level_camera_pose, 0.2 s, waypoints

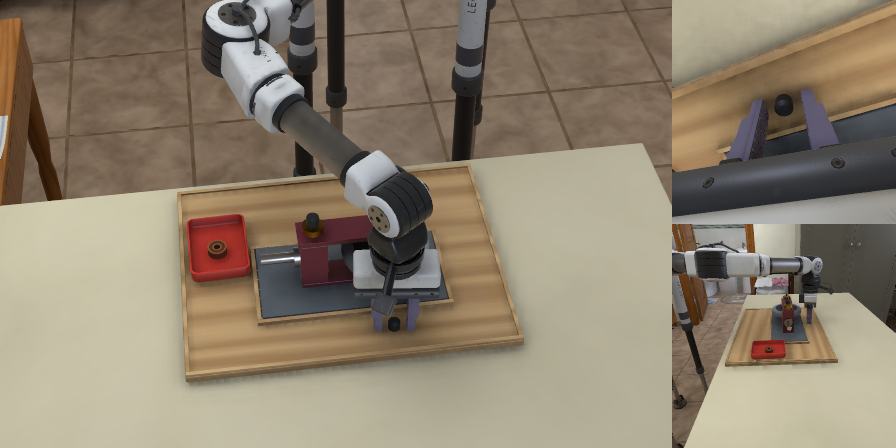R 66 1202 957, 0 100 -1, -100 0 0, 34. Base. Camera 1227, -1 73 69, 100 1 0
R517801489500600499400500500034 B500500500

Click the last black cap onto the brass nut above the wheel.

R517801489500600499400500500000
